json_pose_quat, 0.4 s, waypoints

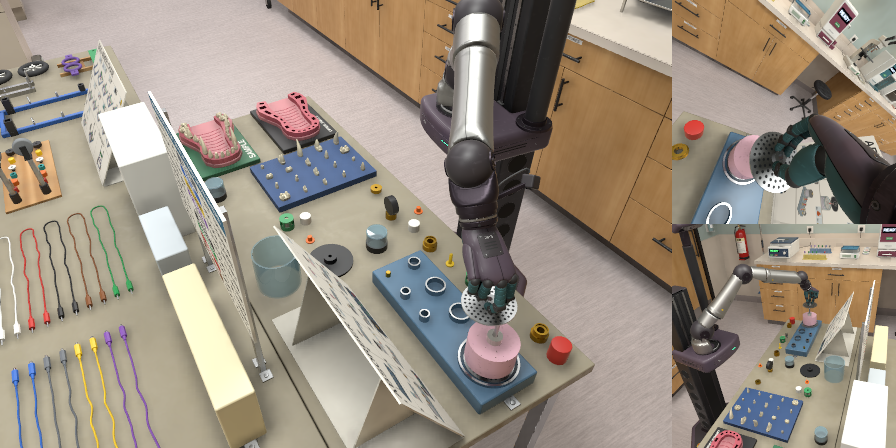R 374 623 215, 0 -1 -100, 12 99 -1, 13, tips 16 32 124, 24 59 125, 6 60 125, -10 43 56, -22 42 51. Base. Camera 793 1079 923, -23 -70 -67, -94 35 -5
{"arm": {"position": [0.374, 0.623, 0.215], "rotation": [0.001, -0.058, -0.998, 0.004], "gripper": 0.013, "thumb": [0.016, 0.032, 0.124], "index": [0.024, 0.059, 0.125], "middle": [0.006, 0.060, 0.125], "ring": [-0.010, 0.043, 0.056], "little": [-0.022, 0.042, 0.051]}, "base": [0.000, 0.000, 0.000]}

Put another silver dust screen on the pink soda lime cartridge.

{"arm": {"position": [0.362, 0.645, 0.203], "rotation": [0.000, -0.045, -0.999, 0.003], "gripper": 0.000, "thumb": [0.017, 0.045, 0.120], "index": [0.022, 0.052, 0.122], "middle": [0.006, 0.053, 0.122], "little": [-0.021, 0.041, 0.051]}, "base": [0.000, 0.000, 0.001]}
